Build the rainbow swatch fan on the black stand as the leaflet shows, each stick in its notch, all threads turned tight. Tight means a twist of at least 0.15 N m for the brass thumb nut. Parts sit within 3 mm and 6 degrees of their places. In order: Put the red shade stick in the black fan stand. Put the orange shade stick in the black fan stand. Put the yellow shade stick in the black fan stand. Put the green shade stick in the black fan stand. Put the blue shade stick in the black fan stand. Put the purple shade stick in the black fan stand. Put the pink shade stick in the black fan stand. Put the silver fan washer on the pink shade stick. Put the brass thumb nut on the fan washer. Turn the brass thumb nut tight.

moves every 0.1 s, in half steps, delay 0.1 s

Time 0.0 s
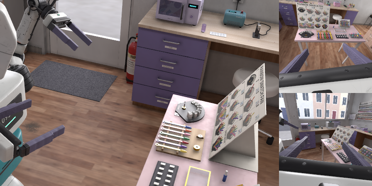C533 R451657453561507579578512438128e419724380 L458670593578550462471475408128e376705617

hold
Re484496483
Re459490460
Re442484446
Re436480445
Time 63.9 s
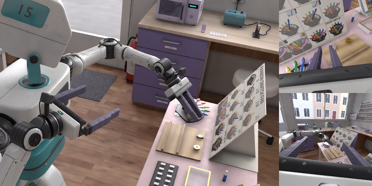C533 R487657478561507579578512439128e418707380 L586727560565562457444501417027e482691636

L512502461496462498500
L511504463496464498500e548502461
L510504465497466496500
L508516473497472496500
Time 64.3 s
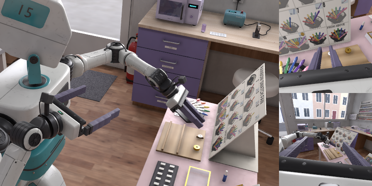C533 R487657478561507579578512439128e419707380 L588728552576560475469501405027e490692629

L504534482499482497500
L502534492498490499500
L500526496
L500512500500500500500
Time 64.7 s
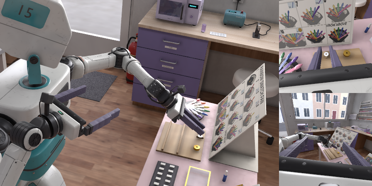C533 R487657478561507579578512439128e419707380 L589734548579559484481500402027e496695623

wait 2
L500500500
L500502500
L502508501
L502516501
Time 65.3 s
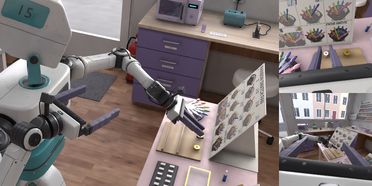C533 R487657478561507579578512439128e419707380 L589735548579559484480500402027e496696623

L502518501
L502514501
hold
hold
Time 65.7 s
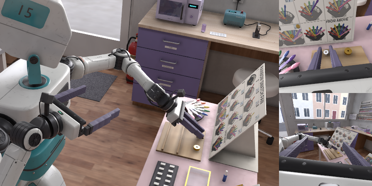C533 R487657478561507579578512439128e419707380 L589738548579559484480500402027e496697623

L500500500500500500485
hold
hold
hold
hold
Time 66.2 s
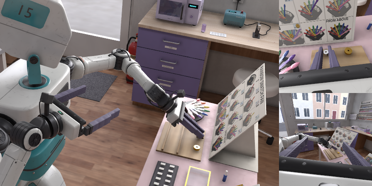C533 R487657478561507579578512439128e419707380 L589738548579559484480500402018e496697623

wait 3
L500484500
L499466502
L497444516
L492436536
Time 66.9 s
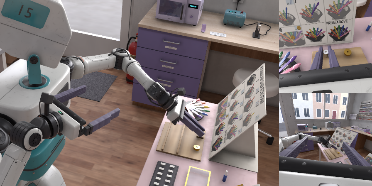C533 R487657478561507579578512439128e419707380 L589735548579559484480500402018e496696623

L484454561
L479482585
L478496596
L478500598
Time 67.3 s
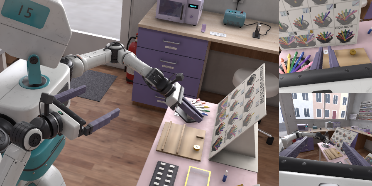C533 R487657478561507579578512439128e419707380 L586725561579559484480500402018e487692632

L477502595
L477502593
L478500592
L480500588
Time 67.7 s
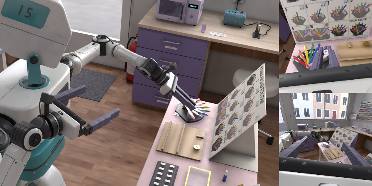C533 R487657478561507579578512439128e419707380 L581726582579559484480500402018e471690642

L482504574
L487510556
L493514532
L498514514
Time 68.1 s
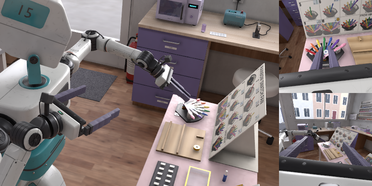C533 R487657478561507579578512439128e419707380 L578726598579559484480500402018e459687646

L500510504
hold
L500502500
hold
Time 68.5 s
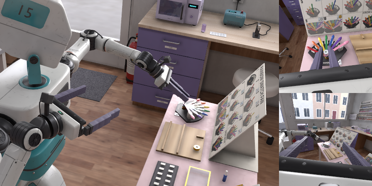C533 R487657478561507579578512439128e419707380 L577728600579559484480500402018e458687646

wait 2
L500506500
L500510500
L500514500
L498514499
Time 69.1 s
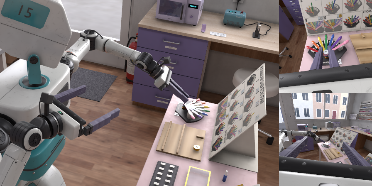C533 R487657478561507579578512439128e419707380 L577730600579559484480500402018e458687646

L500514500
L500512500500500500510
L500508500499500502509
hold
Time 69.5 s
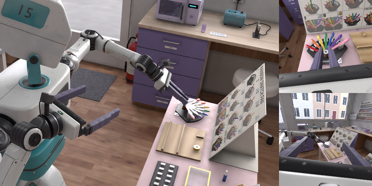C533 R487657478561507579578512439128e419707380 L577733600579559484480500402018e458687646

L500500500500500500500
hold
hold
hold
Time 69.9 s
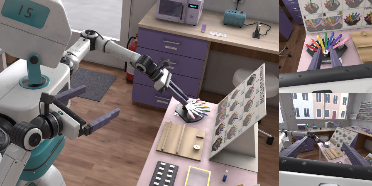C533 R487657478561507579578512439128e419707380 L577733600579559484480500402027e458687646

hold
L500482500
L501464494500500500508
L504464464
L507474430500502500500
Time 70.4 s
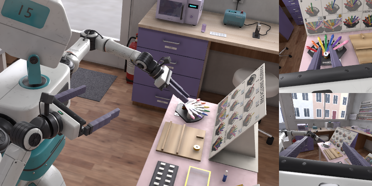C533 R487657478561507579578512439128e419707380 L577728599579559484480500402027e458687646

L507488406
L509498398500502500500e568510477
L509506393500504500500e572510470
L510506392e575508463
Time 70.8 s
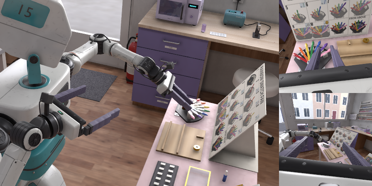C533 R487657478561507579578512439128e418707380 L579726578579559483478500402035e469690643

L509506393500502500500
L509504393500504500500
L510506396
L510506396498502499500
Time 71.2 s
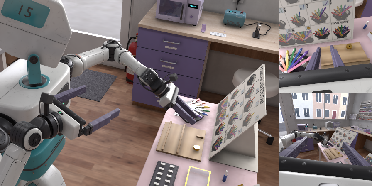C533 R487657478561507579578512439128e418707380 L581727555578559481476500403035e486692633

L508506395498504499500e565508434
L507508401
L507520426501502498500
L505534453
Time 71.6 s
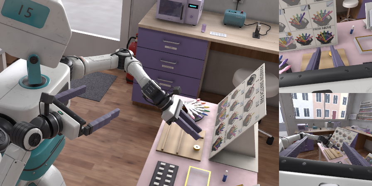C533 R487657478561507579578512439128e419707380 L583729533578559479474499403035e500694618

L501534480500502500500
L499526493
L500514500
hold
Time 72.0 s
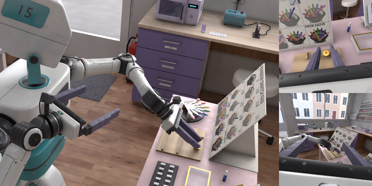C533 R487657478561507579578512439128e419707380 L583736529578559479474500404035e503698613

hold
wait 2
L503508499
L504518500
L503520499
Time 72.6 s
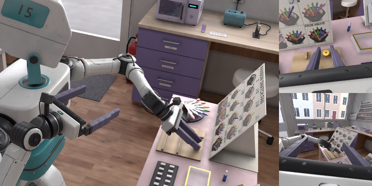C533 R487657478561507579578512439128e419707380 L583737529578559478473500404035e503698613

L502516501
L500508500
hold
hold
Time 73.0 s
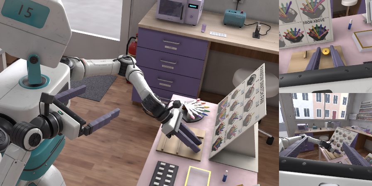C533 R487657478561507579578512439128e419707380 L584740529578559479474500404035e503700613

L500500500500500500465
hold
hold
hold
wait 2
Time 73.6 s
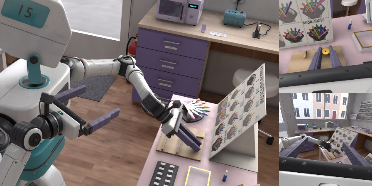C533 R487657478561507579578512439128e419707380 L584740529578559479474500404025e503700613

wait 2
L501482498
L499460502
L498436519e495464515
L498428541
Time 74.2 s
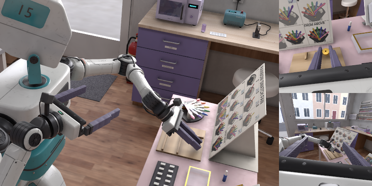C533 R487657478561507579578512439128e419707380 L584736529578559478473500404025e503698613

L495450571
L492480596
L491498607
L491498607
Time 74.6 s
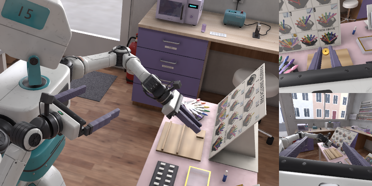C533 R487657478561507579578512439128e419707380 L582725543578559478473500404025e495693624

L491500607e422486560
L490500608e421484553
L490500608e423486545
L491502607
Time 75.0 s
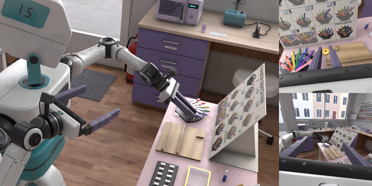C533 R487657478561507579578512439128e419707380 L581725567578559478473500404025e478690638

L490500604
L492498600500498500500
L492502587
L494506568
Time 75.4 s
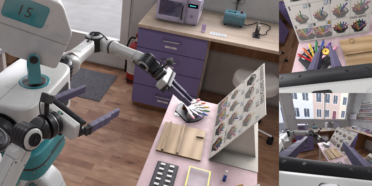C533 R487657478561507579578512439128e418707380 L579725590578559478474500404025e463688645

L498512541
L499516520
L499512506
hold
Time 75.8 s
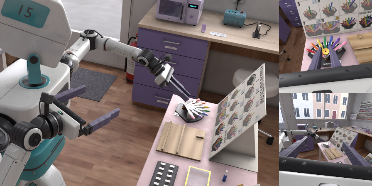C533 R487657478561507579578512439128e418707380 L578727600578559479474500403025e457687647

hold
L500504500
L500508500
L500512500
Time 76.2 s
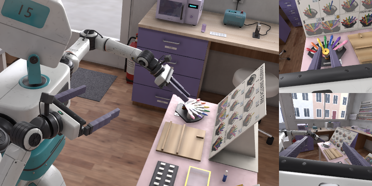C533 R487657478561507579578512439128e418707380 L578728600578559479474500403025e457687647

L500510500
L500510500
L498510499500500500510
hold
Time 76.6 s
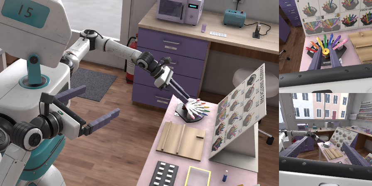C533 R487657478561507579578512439128e418707380 L578731600578559479474500403025e457687647

hold
hold
hold
L500500500
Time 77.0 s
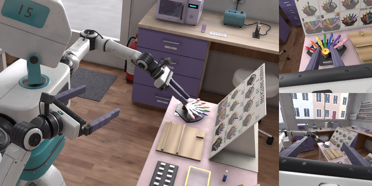C533 R487657478561507579578512439128e418707380 L578731600578559479474500403035e457687647

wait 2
L502500501501500503500
L502500501503500508500
L500502500505500518500
L498502499506500525500
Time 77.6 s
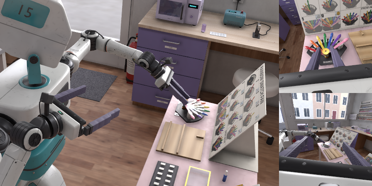C533 R487657478561507579578512439128e418707380 L578731600575563480474500403035e458688646

L497502501509500528500
L497502501509500531500
L499502502509500533500
L497502501508500535500
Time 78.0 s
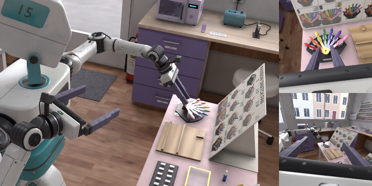C533 R487657478561507579578512439128e418707380 L577732600560579484474500403035e468689643

L497502501510500536500
Re500502500 L497504501510500534500e566490460
L497504501510500534500
L496502503510500534500
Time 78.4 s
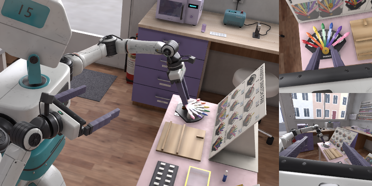C533 R487657478561507579578512439128e418707380 L577732600537592489473500404035e482688636

L497504501510500534500
L497504501509498531500
L497504501509498528500
L496502503508500526500
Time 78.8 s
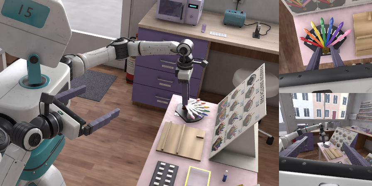C533 R487657478561507579578512439128e418707380 L576733600513599496474499403035e495685624

L497502501507500519500
L497502501505492513500
L499500502504456506500
L500500500502418501500
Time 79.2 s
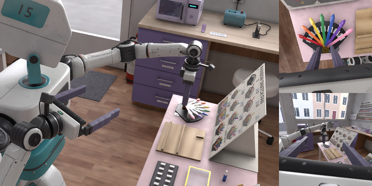C533 R487657478561507579578512439128e418707380 L575733601500600500480500402035e503683614

L500500500500400500500
L502500501500396500500
L500500500500394500500
L500500500501394498500
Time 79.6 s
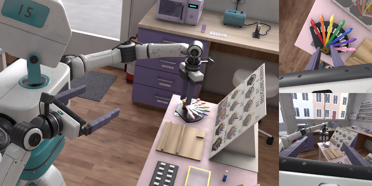C533 R487657478561507579578512439128e419707380 L575733600500600500552500414035e504683613

L500500500501396498500
L500500500500396500500
L500500500500396500500
L500500500500396500500
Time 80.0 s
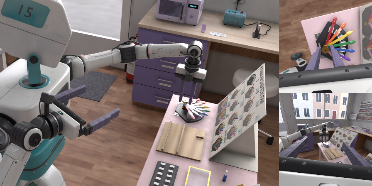C533 R487657478561507579578512439128e419707380 L575733600500600500597500476035e504684614

L500500500500396500500
L500500500500402500500
L500500500500438500500
hold
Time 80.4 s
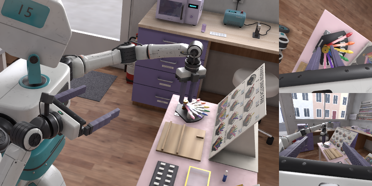C533 R487657478561507579578512439128e419707380 L575733600500600500589500546035e504684614

hold
L500500500500500500500
hold
hold
L500500500500500500465
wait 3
